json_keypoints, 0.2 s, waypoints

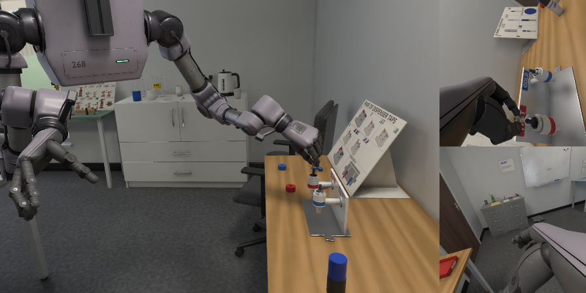R 455 -211 290, 68 29 -67, 38 -93 -2, 96, tips 15 -12 123, 26 105 124, 5 106 125, -16 106 122, -40 102 103. L 438 496 161, 16 48 -86, -99 4 -16, 2, tips 14 -34 124, 21 -59 126, 5 -44 66, -12 -41 59, -27 -39 54. Base. Camera 1054 -288 525, -78 55 -30, 58 81 -5
{"right": {"points": [373.4, -246.5, 369.6, 433.7, -157.5, 290.9, 477.2, -265.0, 288.1], "thumb": [15.0, -12.0, 123.1], "index": [25.9, 105.4, 124.4], "middle": [5.0, 106.3, 125.3], "ring": [-16.1, 106.2, 121.7], "little": [-39.7, 102.0, 103.2]}, "left": {"points": [418.9, 438.7, 263.9, 427.1, 496.9, 158.7, 449.2, 496.0, 162.3], "thumb": [14.5, -33.9, 124.1], "index": [21.5, -58.9, 125.7], "middle": [5.0, -43.7, 66.5], "ring": [-11.6, -41.4, 59.4], "little": [-27.4, -38.7, 54.3]}, "base": [0.0, 0.0, 0.000]}

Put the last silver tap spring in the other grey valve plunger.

{"right": {"points": [373.4, -246.5, 369.6, 433.7, -157.5, 290.8, 477.2, -265.0, 288.1]}, "left": {"points": [414.9, 439.2, 258.5, 427.6, 496.9, 153.6, 447.7, 496.1, 157.6], "thumb": [15.9, -40.7, 122.3], "index": [21.5, -51.9, 123.6], "middle": [5.0, -43.7, 67.0], "ring": [-11.6, -41.4, 58.4], "little": [-27.4, -38.7, 53.3]}}
